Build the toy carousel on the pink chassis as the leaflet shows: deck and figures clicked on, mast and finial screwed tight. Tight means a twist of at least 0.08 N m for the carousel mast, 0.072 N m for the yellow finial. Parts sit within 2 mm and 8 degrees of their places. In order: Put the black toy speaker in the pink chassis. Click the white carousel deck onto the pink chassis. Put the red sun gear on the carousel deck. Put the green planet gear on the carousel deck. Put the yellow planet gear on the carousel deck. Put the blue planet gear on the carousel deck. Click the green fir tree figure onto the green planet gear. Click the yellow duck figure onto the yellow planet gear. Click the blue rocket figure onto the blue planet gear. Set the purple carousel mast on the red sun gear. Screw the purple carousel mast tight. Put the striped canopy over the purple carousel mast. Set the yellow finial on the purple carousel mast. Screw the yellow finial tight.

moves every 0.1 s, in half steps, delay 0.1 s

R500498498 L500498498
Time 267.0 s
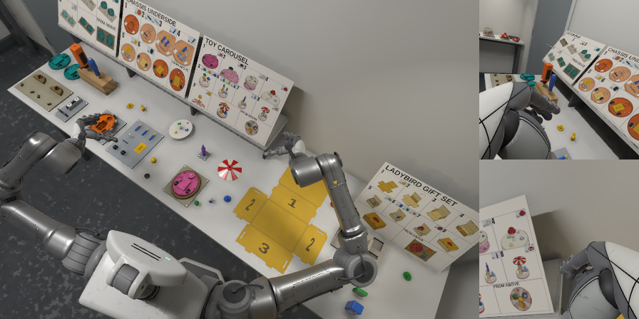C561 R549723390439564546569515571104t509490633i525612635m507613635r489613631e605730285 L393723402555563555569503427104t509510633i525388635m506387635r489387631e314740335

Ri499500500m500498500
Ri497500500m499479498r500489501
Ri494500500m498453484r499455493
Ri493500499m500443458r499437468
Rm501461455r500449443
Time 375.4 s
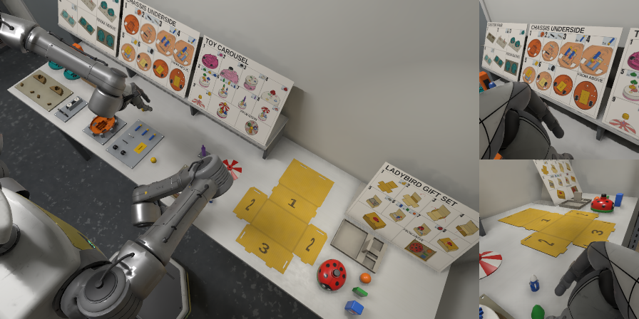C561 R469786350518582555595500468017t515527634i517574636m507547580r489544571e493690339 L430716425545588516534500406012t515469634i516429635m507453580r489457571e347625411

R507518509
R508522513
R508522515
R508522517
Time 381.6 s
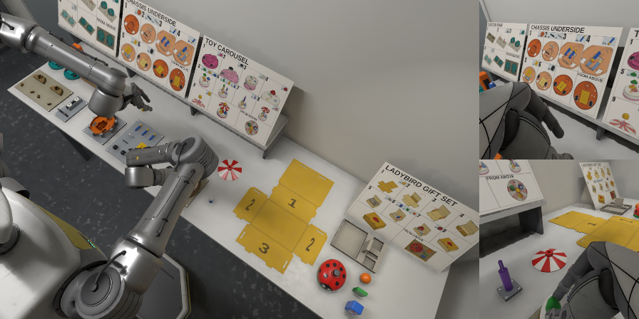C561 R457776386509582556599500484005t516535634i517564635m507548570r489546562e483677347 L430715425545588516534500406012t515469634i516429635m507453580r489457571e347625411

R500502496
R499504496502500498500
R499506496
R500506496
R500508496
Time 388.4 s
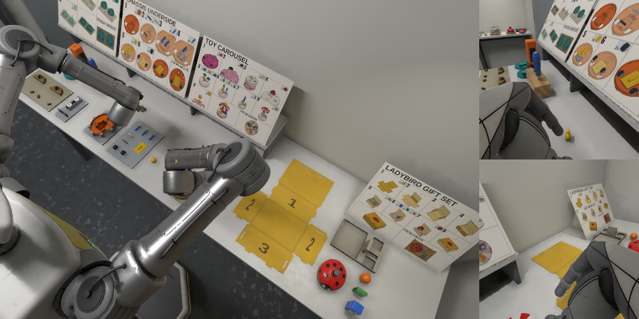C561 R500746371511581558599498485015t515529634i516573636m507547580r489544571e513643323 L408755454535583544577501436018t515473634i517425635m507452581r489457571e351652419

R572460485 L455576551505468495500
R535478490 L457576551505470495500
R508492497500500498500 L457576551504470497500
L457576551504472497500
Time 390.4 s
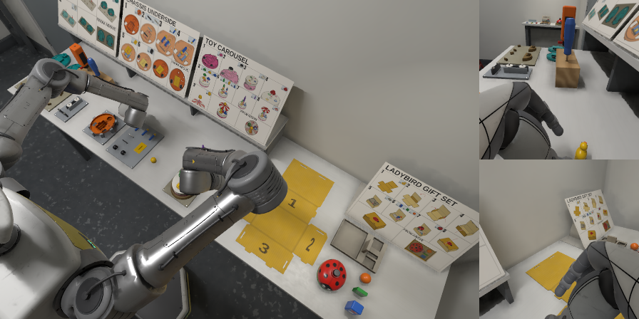C561 R512740369511581557599497485015t515529634i516573636m507547580r489544571e520635310 L393786474519579558595500468018t515473634i517425635m507452581r489457571e357682420

R500500498 L504520519
L506520519
L506520519
L506520519
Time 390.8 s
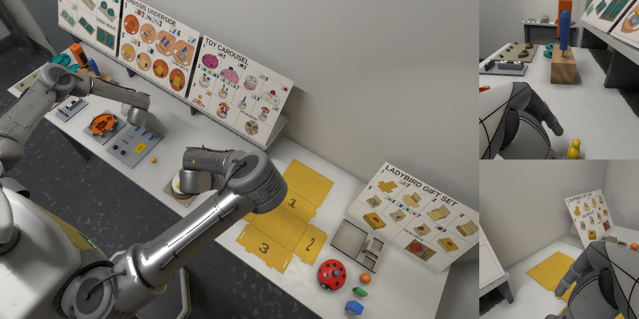C561 R512740369511581557599497485015t515529634i516573636m507547580r489544571e520635310 L394791479519579558595500468018t515473634i517425635m507452581r489457571e359686419

L506516517
L504512513
L501506504
hold
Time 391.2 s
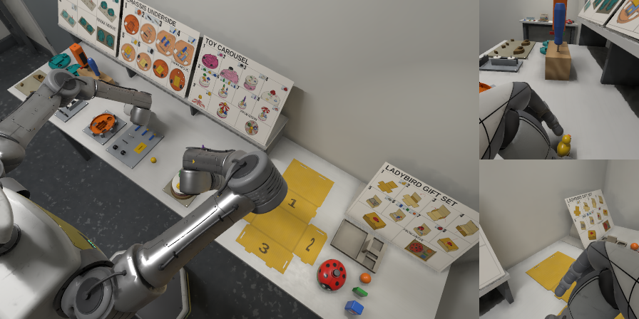C561 R512740369511581557599497485015t515529634i516573636m507547580r489544571e520635310 L395795483519579558595500468018t515473634i517425635m507452581r489457571e362691418

hold
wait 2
Lt501495500i500504500
Lt501493500i500505500
Li500505500
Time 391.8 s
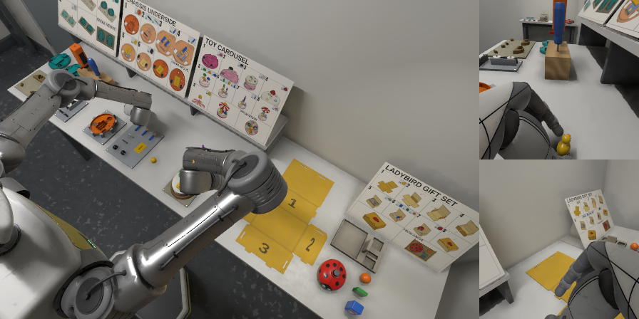C561 R512740369511581557599497485015t515529634i516573636m507547580r489544571e520635310 L395795483519579558595500468012t515469634i517428636m507453580r489457571e362691418

Lt501495500i500505500
Lt501496500i500505500
Lt501496500i500506500
Lt500499499i500502499
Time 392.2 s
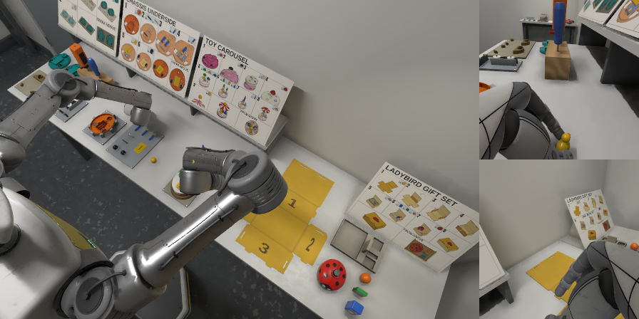C561 R512740369511581557599497485015t515529634i516573636m507547580r489544571e520635310 L395795483519579558595500468006t516465635i517433636m507453580r489457571e362691418

Lt501495498i501506498m500500498r500500499
Lt501493498i501506498m500500496r500500497
Lt501493498
L500492498t501493498m500500497r500500497
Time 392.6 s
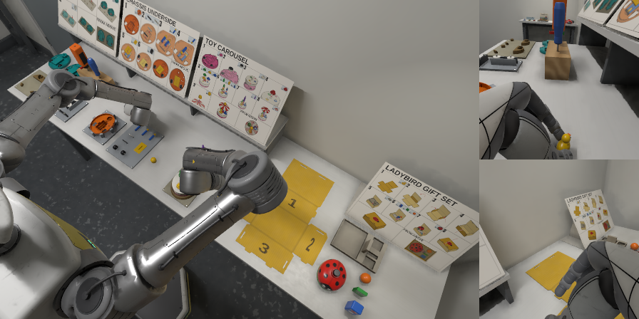C561 R512740369511581557599497485015t515529634i516573636m507547580r489544571e520635310 L395795483519579558595500468005t516464634i517434635m507452578r489457569e362691418

L500484498t501493498i501506498m500500497r500500497
L498474498t500494498m500500497r500500497
L498466498t500494499i501507498m500500497r500499497
L498468498t500494498m500500497
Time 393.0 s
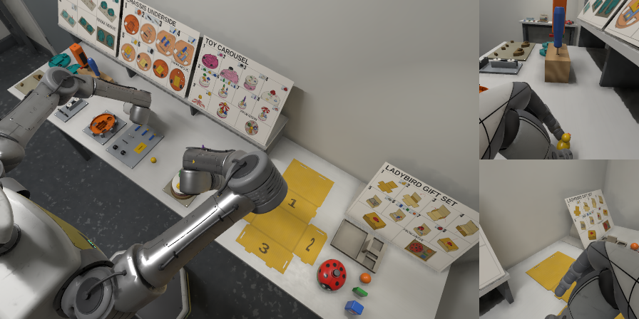C561 R512740369511581558599497485015t515529634i516573636m507547580r489544571e520635310 L395790483519579558595500468005t516464634i517434635m507452574r489456565e360688418

L500482498t500493498m500500497r500499498
hold
Lt500493498m500500498r500499498
hold
L509484477500506498500
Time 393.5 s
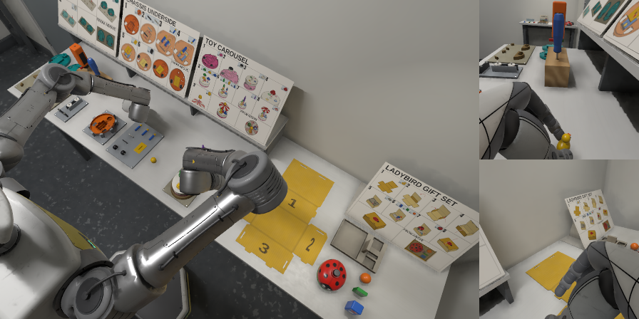C561 R512740369511581557599497485015t515529634i516573636m507547580r489544571e520635310 L395788483519579558595500468005t516464634i517434635m507452570r489455562e360686419

L527462443500514498500e501460506
L540446418500520500500
L548444409500522502500
L548452407500522500500
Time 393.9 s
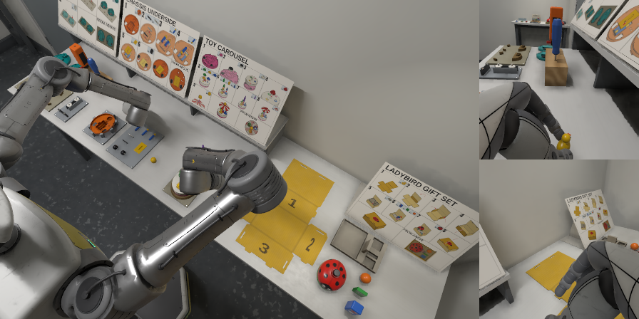C561 R512740369511581557599497485015t515529634i516573636m507547580r489544571e520635310 L401781471526579556591500458005t516464634i517434635m507452570r489454562e359676420

L548462405500522500500
L551474401500522500500
L553484400500522500500
L553492398500524500500
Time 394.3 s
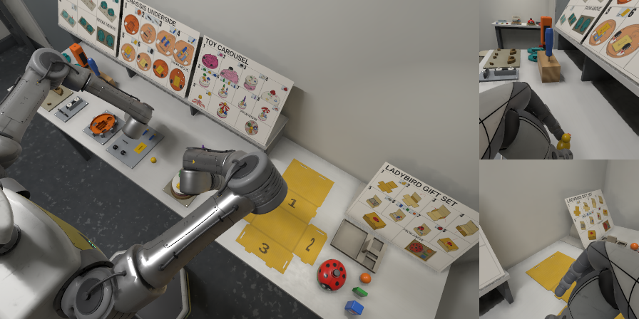C561 R512740369511581557599497485015t515529634i516573636m507547580r489544571e520635310 L410775454534579552584500446005t516464634i517434635m507452570r489454562e362672420

L555494398500524500500
L555494398500522500500e560508487
L553494398500522500500e566506484
L553496398500522500500e562512484
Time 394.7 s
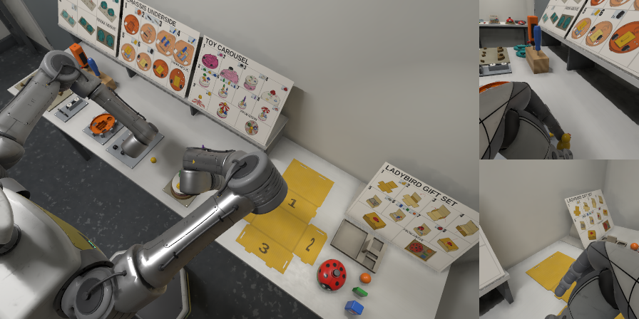C561 R512740369511581558599497485015t515529634i516573636m507547580r489544571e520635311 L423773430543579545573500431005t516464634i517434635m507452570r489454562e375672417

L553496398498522500500e561518479
L553496398498522500500
L553494398500524500500
L553494398500524500500
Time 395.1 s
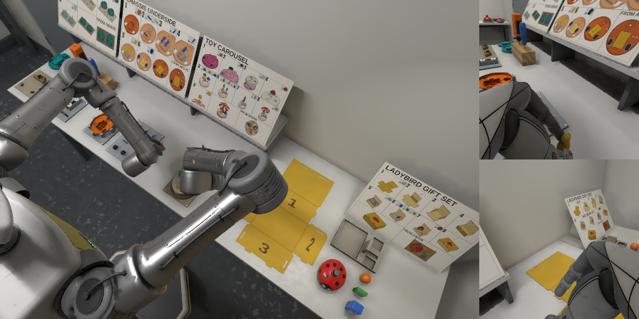C561 R512740369511581558599497485015t515529634i516573636m507547580r489544571e520635311 L433773411548579538562499422005t516464634i517434635m507452570r489454562e385675414

L553490400500522500500
L551488399500522498500e571508460
L551484399500524498500e587484448
L548488407500522500500e581482448
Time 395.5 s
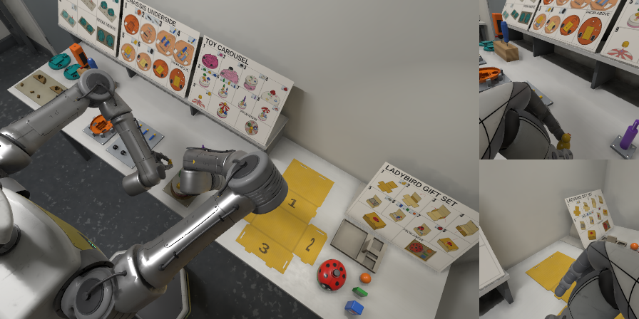C561 R512741369511581557599497484015t515529634i516573636m507547580r489544571e520636310 L446771387555579528547499412005t516464634i517434635m507452570r489454562e405677403

L542496423500518500500e560500453
L525514447500512500500
L509534477
L499534496
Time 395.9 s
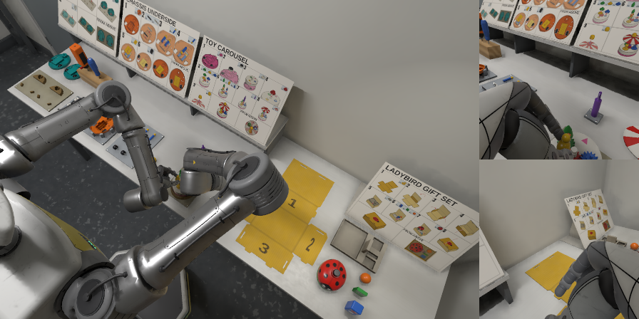C561 R513740369511581558599497485015t515529634i516573636m507547580r489544571e520635310 L454772373557579522536500407005t516464634i517434635m507452570r489454562e414680395

L496518501
L496504500
hold
L498498498
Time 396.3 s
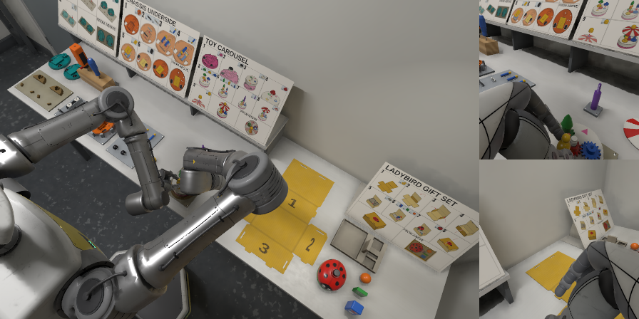C561 R512740369511581558599497485015t515529634i516573636m507547580r489544571e520635310 L454776373557579522536500407005t516464634i517434635m507452570r489454562e415682395

hold
hold
L496498501
hold
hold
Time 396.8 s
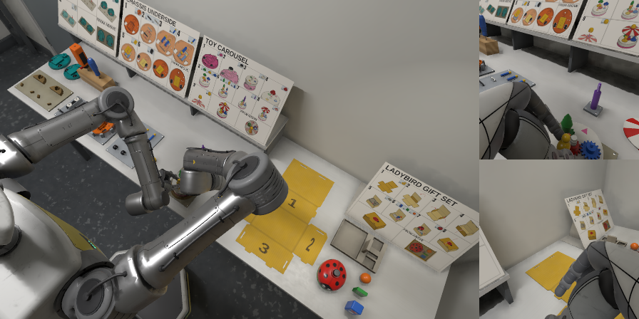C561 R512740369511581558599497485015t515529634i516573636m507547580r489544571e520636310 L454776373557579522536500407005t516464634i517434635m507452570r489454562e414682395

hold
L500502504
L499504508
L499506506
L498506502
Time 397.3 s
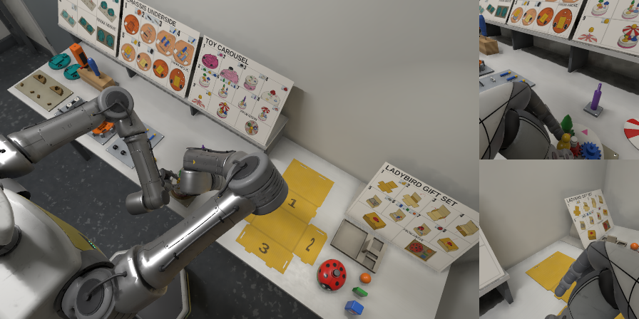C561 R512740369511581558599497485015t515529634i516573636m507547580r489544571e520635310 L454776374557579522536500407005t516464634i517434635m507452570r489454562e414682395

L498508500
L498508498500500498500
L498506498
hold
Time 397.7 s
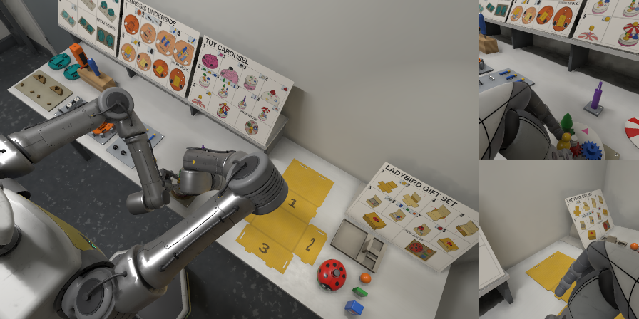C561 R512740369511581558599497485015t515529634i516573636m507547580r489544571e520635310 L454778374558579522536499407005t516464634i517434635m507452570r489454562e414683395

hold
L496498500
hold
hold
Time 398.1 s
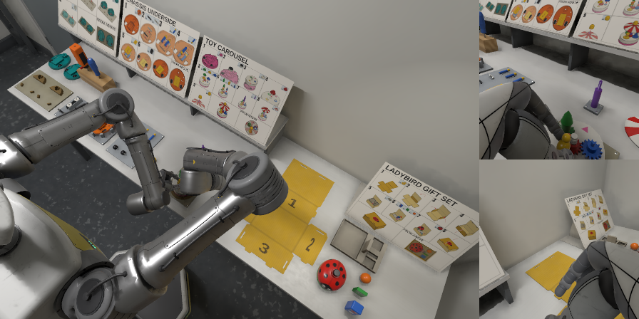C561 R512740369511581558599497485015t515529634i516573636m507547580r489544571e520636310 L454778374558578522536499407005t516464634i517434635m507452570r489454562e414684395

L498500500t501490498i501511497
Lt502487496i502513495m500500499r500499500
L498502500t501486496r500499499
L498504500t501486496i502513496m500499498
